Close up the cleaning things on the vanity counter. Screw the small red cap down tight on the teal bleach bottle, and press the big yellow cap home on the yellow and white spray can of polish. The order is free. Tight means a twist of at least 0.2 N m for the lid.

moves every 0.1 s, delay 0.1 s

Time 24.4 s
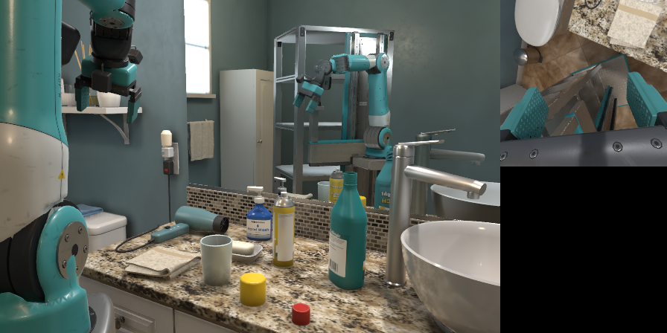C510 R424507458478590537597524500094e436454363

hold
R504504498500501500500
R510509496499502500500
R519516493498504501500
R526522491496506501500
R533527488495508502500
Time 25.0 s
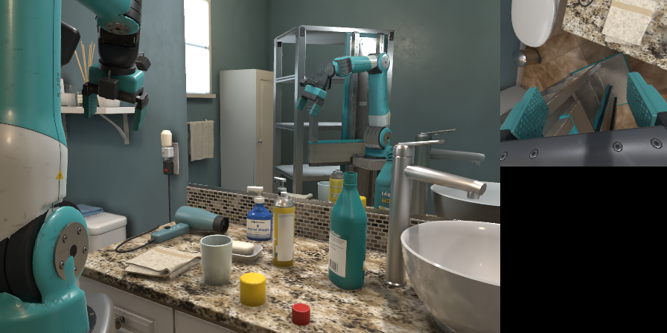C510 R429512456478591536597525495094e436454362

R538531486494510502500
R541533484494512502500
R542534484493514501500
R542533485492515501500
R544534485491516501500
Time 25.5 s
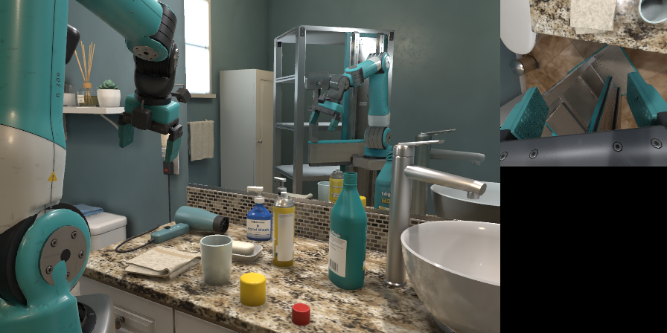C510 R449528448482593531593527473094e439454363

R544533484491517501500
R543533484492517501472
R541532485492517501500
R541531486492518500500
R541531486492518500500
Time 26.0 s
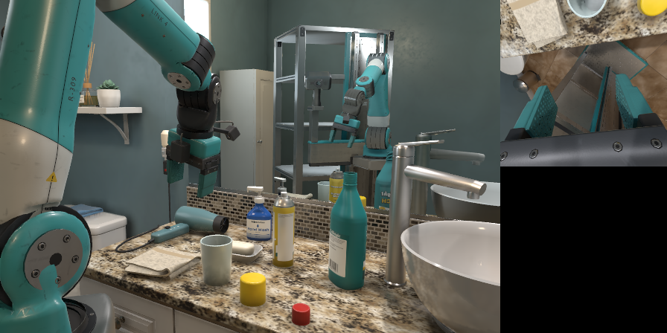C510 R471545440487597521579523443066e446456370

R541531486493518499500
R541531486493517499500
R542531486493517498500
R543533486493518498500
R543534485494518498500
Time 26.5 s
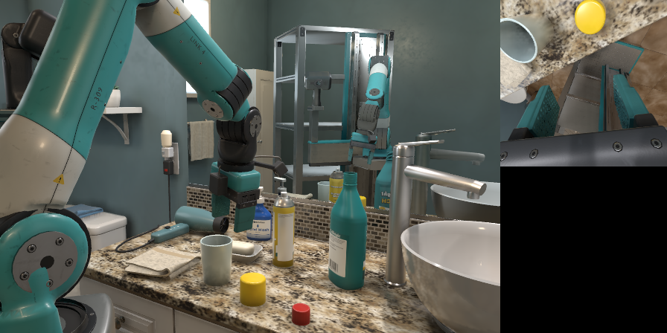C510 R492561432493599512558514419066e458460379

R543534485494517498500
R542534486495515498500
R541535487495514498500
R539534487496513497500
R534531490497510497500
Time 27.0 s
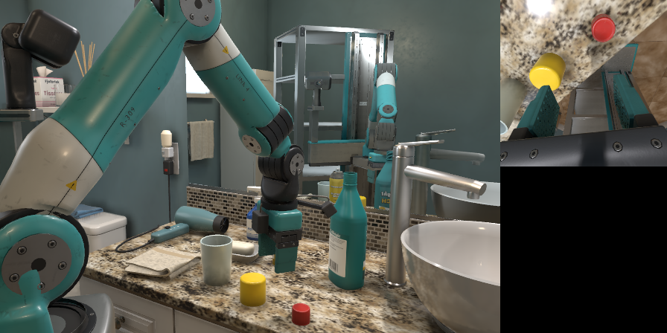C510 R514579425497600503533504406066e474470387

R527526492498507498500
R520522495498505499500
R511516497499503499500
R504510499500502499500
hold
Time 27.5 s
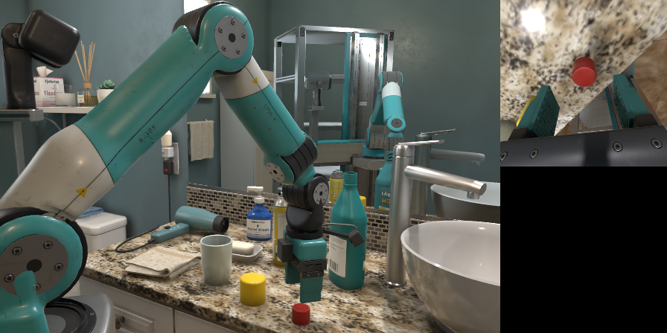C510 R525591421499600500523500403066e485480391

hold
R500501500
R499506500
R498513500499500500500
R497519500
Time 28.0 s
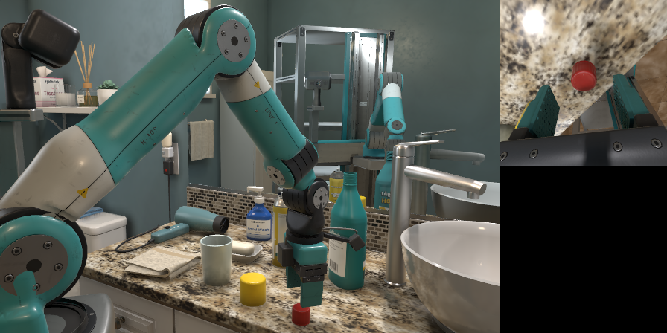C510 R525593421500600500522500402066e486481392

R499522500
R499520499
R500516500
R500511500
R500507500
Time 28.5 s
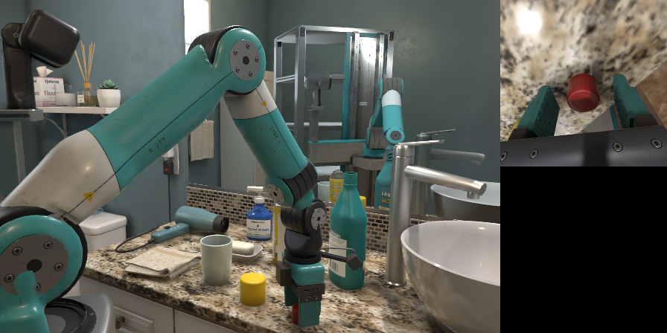C510 R524603421500600499522500402066e490487395

R500503500
hold
hold
R500500500500500500460
R500500500500500500460
R500500500500500500460
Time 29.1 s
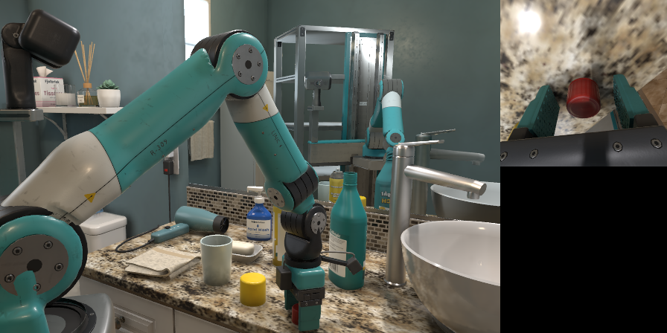C510 R524604421500600499522500402063e491488396

R500500500500500500460
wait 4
R500498500
R500493500e500493500
R500487500e500486500
R500480500e500480500
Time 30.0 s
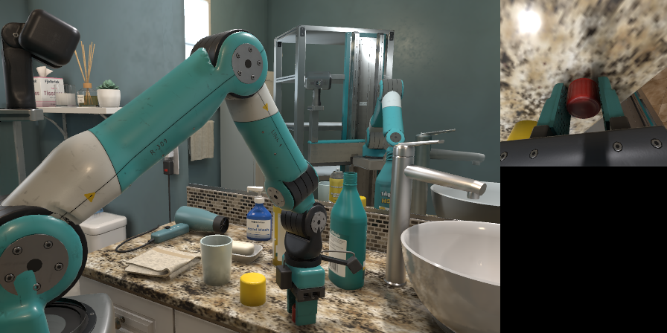C510 R524603421500600499522500402035e491487396

R500475500e498476499
R500473500e498475498
R500476500e499477499
R500478500e500478500
R500480500e500479501
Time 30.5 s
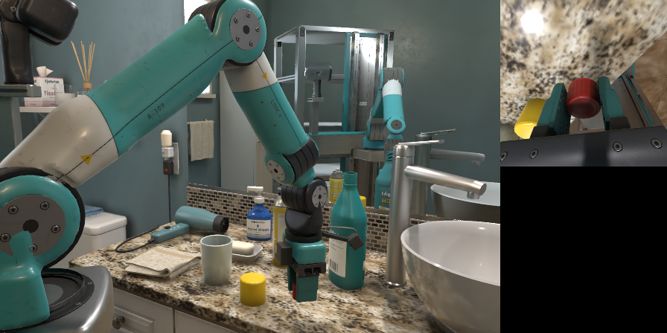C510 R524591421500600500522500402035e490475395

R500479500e500479500
R499479500e500479500
R499478500e500478500
R500478500e500478500
R500479500e500479500
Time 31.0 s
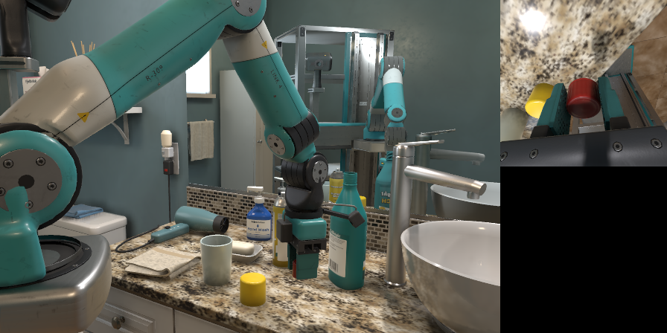C510 R524580421500600500522500402035e490464395

R500480500e500480500
R500481500e501480501
R500484500e503482502
R500492500e503490502
hold
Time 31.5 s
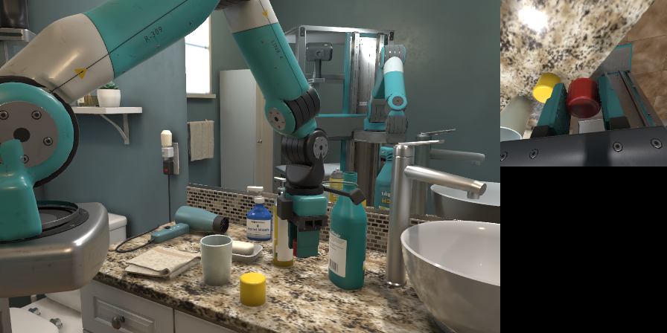C510 R524569421500600499522500402035e491454395

hold
hold
hold
R500498501
R500491503500501500500
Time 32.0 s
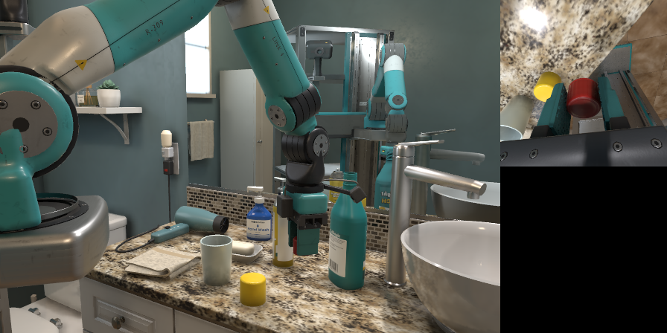C510 R524569421500600499522500402035e491453396

R501483506500503500500
R503474511500506500500
R506468517500509500500
R509463523500512500500
R512461528500515500500
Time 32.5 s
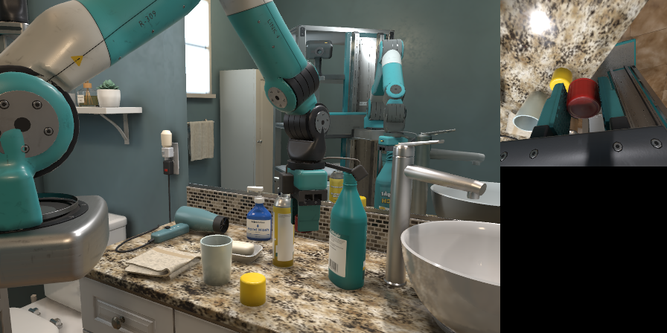C510 R526557427500600500512500401035e487449395

R515463531500517500500
R517466532500518500500
R521469533500519500500
R523473533500518500500
R528476535501518500500
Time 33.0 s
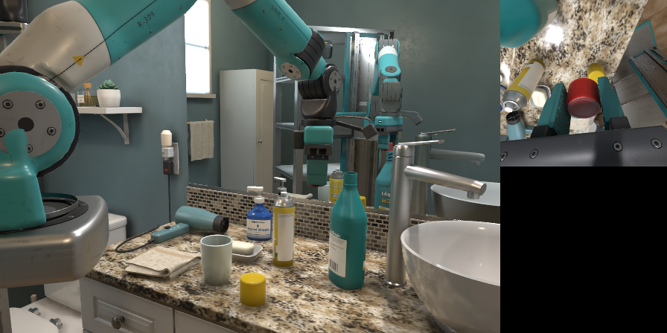C510 R535540442500600499481499402035e485448397

R531480536501518499500
R533487533500515499500
R532493529500512500500
R528499522500508500500
R522503515501506500500
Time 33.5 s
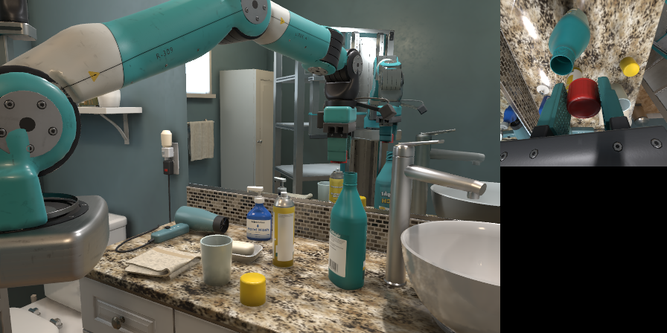C510 R550531459500600500456500410035e493466406

R513505508
R508505502
R503503501500501499500
hold
R500500500500500500500
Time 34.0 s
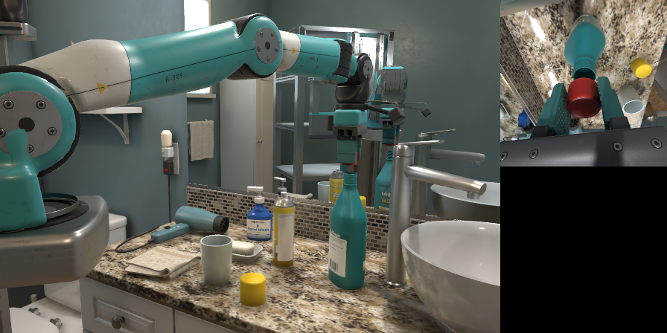C510 R555533462500600500451500413035e497480409

hold
hold
R501502499
R503504497
R503507497
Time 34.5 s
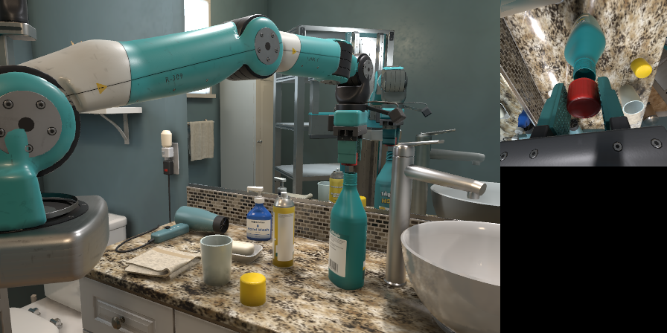C510 R556534461500600500452500412035e498480409

R502508498
R501508499
R500506499
R499506500
R500506500
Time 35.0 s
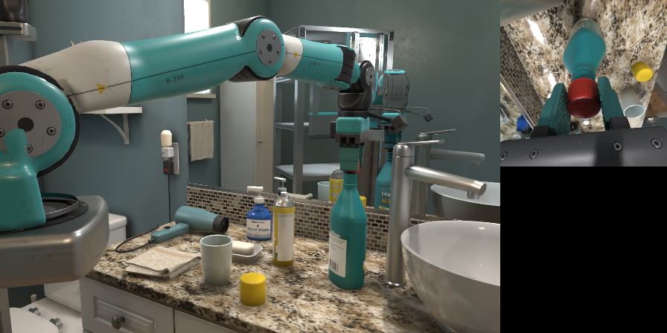C510 R557538460500600500452500412035e498480409

R500508500
R500509500
R500507500
hold
hold
